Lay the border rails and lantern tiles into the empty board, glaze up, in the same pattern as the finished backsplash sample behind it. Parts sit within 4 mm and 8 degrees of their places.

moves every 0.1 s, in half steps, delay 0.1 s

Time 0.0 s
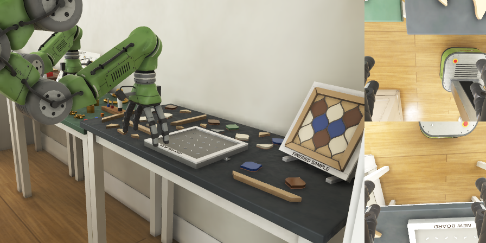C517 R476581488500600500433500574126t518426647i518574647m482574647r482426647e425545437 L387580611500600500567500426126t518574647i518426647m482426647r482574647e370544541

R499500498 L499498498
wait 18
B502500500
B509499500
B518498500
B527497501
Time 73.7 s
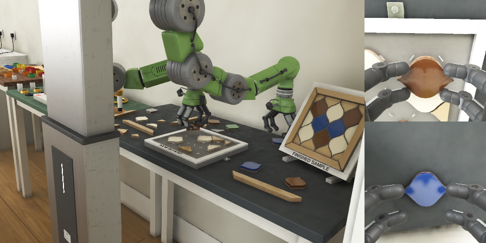C517 R597605571500600501440500580047t518468631i518532631m482531631r482469631e537552524 L513601571500600501573500568038t518528631i518474631m482474631r482527631e438553565

L497500499499500498500
hold
hold
hold
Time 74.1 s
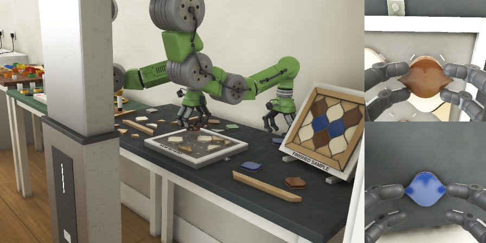C517 R597605571500600501440500580047t518468631i518532631m482531631r482469631e537552524 L513602571500600500573500568038t518528631i518474631m482474631r482527631e438554565

hold
R497498499
L496500501
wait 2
R497498499 L500498500
hold
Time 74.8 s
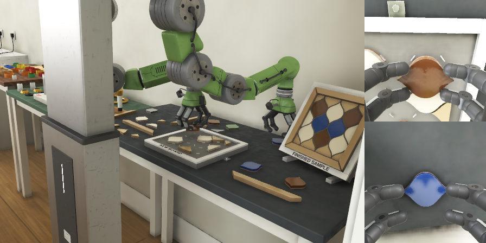C517 R597605571500600501440500580047t518468631i518532631m482531631r482469631e537552524 L513602571500600500573500568038t518528631i518474631m482474631r482527631e437554565

R498500501 L498500501
R500506500 L498504501
R500512500498500501500 L500510500
R500518500 L501516502
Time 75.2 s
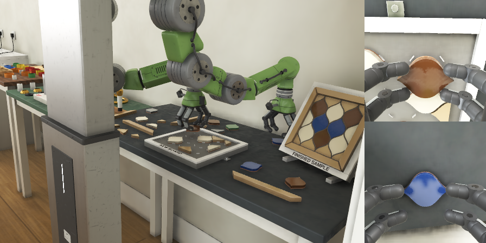C517 R597606571500600500440500580047t518468631i518532631m482531631r482469631e537552524 L513602571500600500573500568038t518528631i518474631m482474631r482527631e437554565

R498524501500498500500 L501522502
R500526500 L498522501
R497520499 L497518499
R497514499 L497512499
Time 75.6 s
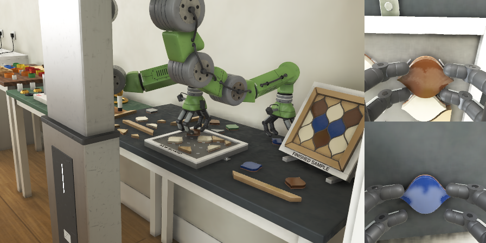C517 R598611572500600500439500579047t518468631i518532631m482531631r482469631e537553524 L514607571500600500573500568038t518528631i518474631m482474631r482527631e438556565

R497508499 L497508499
hold
hold
hold
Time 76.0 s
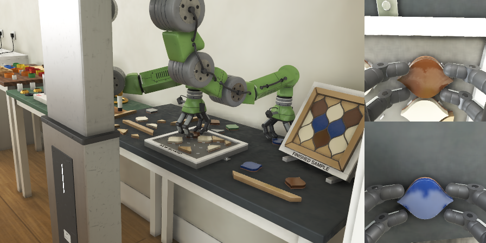C517 R598613572500600500439500579047t518468631i518532631m482531631r482469631e537554524 L513609571500600500573500568038t518528631i518474631m482474631r482527631e437557565

Rt500504500i500495500m500495500r500505500 Lt500498500i500503499m500503499r500496499
Lt500501500i500501500m500501500r500499500
Ri500495500m500495500r500506500 Li500499500m500499500r500501500
Rt500505500i500495500m500495500r500506500 Lt500502500i500498500m500498500r500502500
Ri500495500m500495500r500506500 Lt500503500i500497500m500497500r500503500
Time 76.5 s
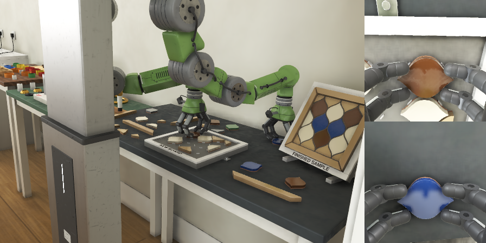C517 R598613572500600500439500579039t518472631i518527631m482527631r482473631e537554524 L514609571500600500573500568039t518529631i518473631m482473631r482527631e437557565

Rt500500499i500498499m500498499r500502498 Lt500503500i500495500m500495500r500504500
Rt500502498i500494497m500494497r500505497
Rt500504497i500491496m500491496r500509495
Ri500491496m500491496r500511495 Li500499500
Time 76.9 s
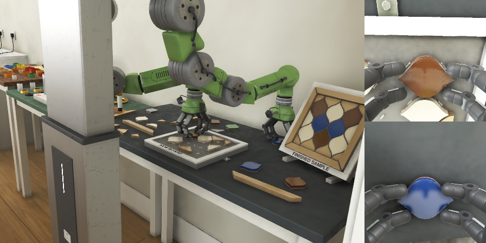C517 R598613572500600500439500579038t519472631i518527631m482526631r482473631e537554524 L513609571500600500573500568047t518532631i518469631m482469631r482531631e437557565

Rt500505498
Rr500511496 Lt500499500
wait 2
R499486498 L499488498t500495500i500506500m500505500r500494500
R496472498 L498472501t500490500i500511500m500511500r500489500
R491456497500490500500 L500458512500502500500t500490500i500512500r500488500
R480448494500480500500 L504454524500504500500t500494500i500505500m500506500r500495500
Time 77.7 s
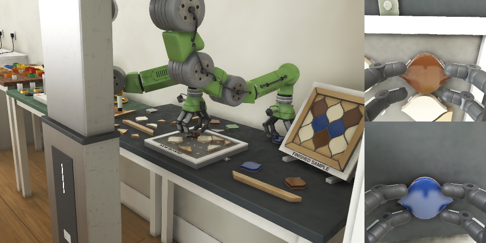C517 R598611572500600500439500580038t519472631i518527631m482526631r482473631e537553524 L514606571500600500573500568038t518527631i518473631m482472631r482527631e437556565

R463452488500472500500 L510468544500508500500t500499498i500503498m500503498r500497498
R449462484500464500500 L514486562500510500500t500503500i500502500m500503500r500498500
R439474480500460500500 L519496576500510500500t500499500i500505500m500505500r500495500
R434484479498460501500 L522498584502510499500t500497501i500504501
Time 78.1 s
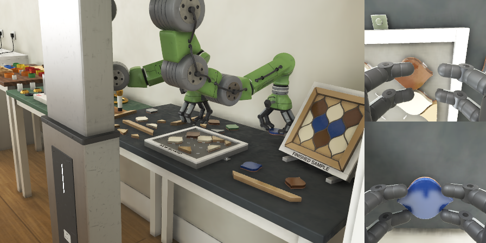C517 R591601569500600501425500566038t519472631i518527631m482526631r482473631e532553521 L516600580500600499576500564026t518522630i518480630m482479630r482520630e441552566

R430494477498460501500 L524500587502510499500t500495500r500497500
R430498477498460501500 L524502587502510499500t501500500i500501500r500499500
R430500477498460501500 L522512588502510499500t500498498i500504498m500504498r500496498
R431500478498460501500 L520522585502512499500t500499500i500501500m500501500r500500501
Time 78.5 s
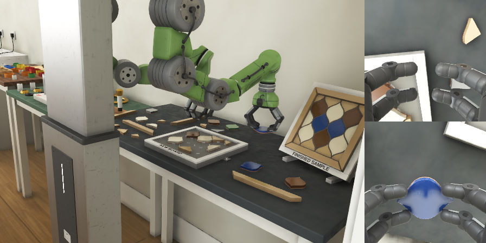C517 R577599565501600501409500542038t519472631i518527631m482526631r482473631e521555514 L521600598500600499581500559019t518519631i518483631m482483631r482517631e450550572

R429500479498460501500 L518524572502510499500t500498499i500502499m500502499r500498499
R430500477498462501500 L513520556502508499500t500497499i500504498m500504498r500496498
R430500477500462500500 L509514535502506499500t500498500i500498500m500499500r500501500
R430500477500460500500 L504506517502504499500t500499501i500498501m500498501
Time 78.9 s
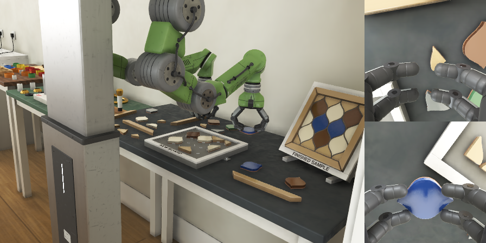C517 R563599560501600500401501515038t519472631i518527631m482526631r482473631e510556507 L525604614500600499585501553015t518517630i518486630m482485630r482514630e457550579

R431500476499460503500 L501502504
R431500476499460503500
R433500477498462501500
R431500478498462501500
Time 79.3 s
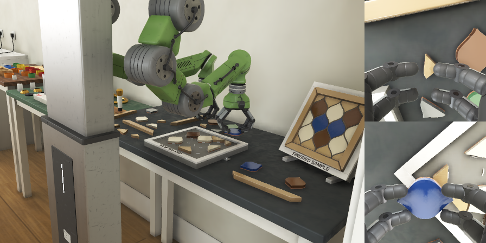C517 R549599555500600501401500486038t519472631i518527631m482526631r482473631e501556497 L526606616500600500586500551016t518516631i518484630m482484630r482516630e458550580

R431500478500462500500
R433500477500460500500e469486453 L497498499e500502500
R433500477498460501500e484490472 Le500494500
R433500477499462503500
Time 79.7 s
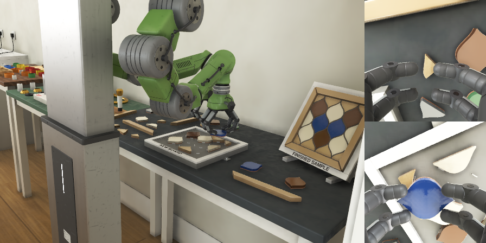C517 R535600551501600500409501458038t519472631i518527631m482526631r482473631e493555487 L526606616500600500586500551016t518517631i518484630m482484630r482516630e458550580

R442506481501464502500
R456510484500468500500
R470510491500476500500
R484506494500486500500
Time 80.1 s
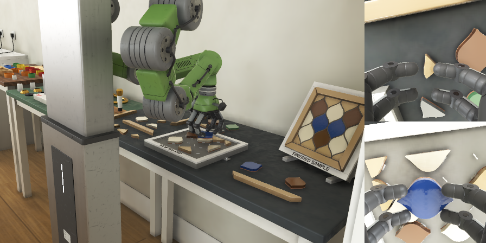C517 R523601547501600500423501436038t519472631i518527631m482526631r482473631e490555479 L526606616500600500586500551016t518517631i518484630m482484630r482516630e458549580

R493502497
R497500499499498503500
hold
hold
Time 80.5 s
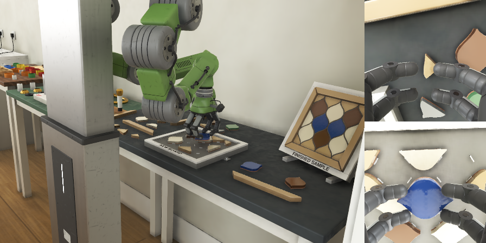C517 R521602546500600500428500431038t519472631i518527631m482526631r482473631e490555477 L526606616500600500586500551016t518517631i518484630m482484630r482516630e458549580

R497504499 L500504500500502500500
R497508499 L501508502500504500500
R500514500 L499516503500504500500
R500518500 L499522503500504500500
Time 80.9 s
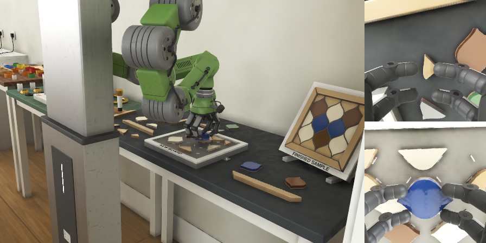C517 R521603546499600500428500431038t519472631i518527631m482526631r482473631e490555478 L526607617500600500587500550016t518517631i518484630m482484630r482516630e458550580

R499520498 L498526501
R497520499 L500524500
R500516500502498499500 L499518498502500499500
R499510498 L499512498
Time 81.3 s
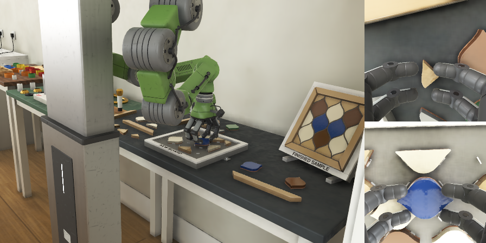C517 R521607546499600500428500431038t519472631i518527631m482526631r482473631e489558477 L526612617500600500587500548016t518517631i518484630m482484630r482516630e459552580

R499504498 L497506499
hold
hold
hold
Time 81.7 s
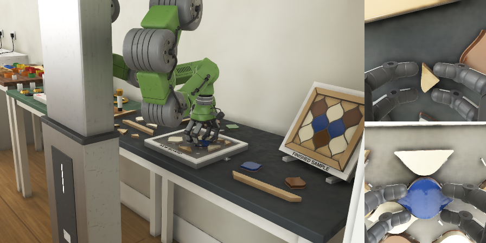C517 R521608546500600501428500430038t519472631i518527631m482526631r482473631e489558477 L526614617500600500587500549016t518517631i518484630m482484630r482516630e458552580

Rt500503499i500495498m500495498r500506498 Lt500494500i500505500m500505500r500495500
Rt500499500i500499500m500499500r500501500
Ri500501500m500501500r500499500 Li500505500m500505500
R497500499t500498500i500502500m500502500r500498500 Lt500496500i500505500m500505500r500495500
Rt500497500i500503500m500503500r500497500 Li500505500m500505500r500495500
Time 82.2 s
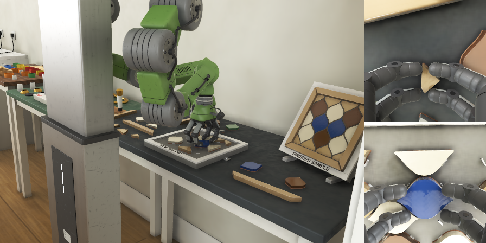C517 R521608546500600501428500430039t519472631i518527631m482527631r482473631e489558477 L526614617500600500587500549006t518511631i518489630m482488631r482511630e458552580

Rt500496500i500504500m500504500r500496500 Lt500497500i500505500m500505500
Rr500495500 Lt500500499i500501499m500502499r500499499
Lt500498497i500504496m500505496r500495496
Rr500496501 Lt500496496i500507495m500508495r500492495
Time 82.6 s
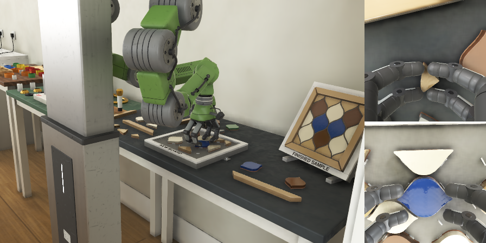C517 R521608546500600501428500430047t519468631i518531631m482530631r482470631e489558477 L526613617500600500587500549003t518510631i518491631m482490631r482510631e458552580

Rr500497501 Lm500508495r500491495
R499492498 L499492498
R499480498 L499480498
R499466498500502500500t500501500m500501500r500499500 L499464498
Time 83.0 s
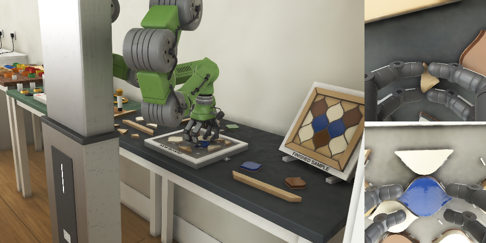C517 R521607546500600501428500430048t519467631i518531631m482531631r482467632e489558477 L526613617500600500587500548003t518510630i518491630m482490631r482510631e458552580

R500456500500506500500r500501499 L499452498
R504462499499512498500r500502499 L497450499
R509480499499520498500 L497456499
R513494501500524500500 L498468501
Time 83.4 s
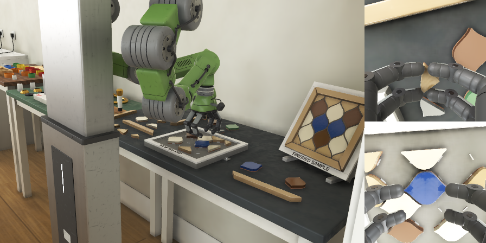C517 R522600546500600500424501435047t519468631i518531631m482532631r482467631e490555478 L526603617500600500587500548003t518510630i518491630m482490631r482510631e458549580

R514498503500528500500 L500478500
R516500502500530500500 L500488500
R514500500500530500500
R514500500500530500500
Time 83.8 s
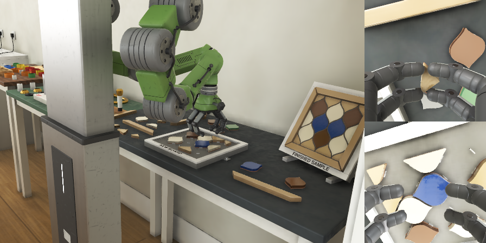C517 R525600547500600500412500452047t519468631i518531631m482532631r482468631e490556480 L526600617500600500587500548003t518510630i518491630m482490631r482510631e459547580

R514500500500530500500
R516498502500530500500
R514498500500530500500
R516498499500530500500
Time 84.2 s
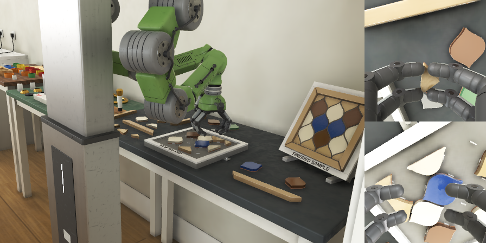C517 R528600547500600500404500472047t519468631i518531631m482532631r482468631e491557483 L526600617500600500587500548003t518510630i518491630m482490631r482510631e459547580

R517500501500530500500
R516500502500530500500
R516498502500530500500
R516498502500530500500 L497498495500506500500
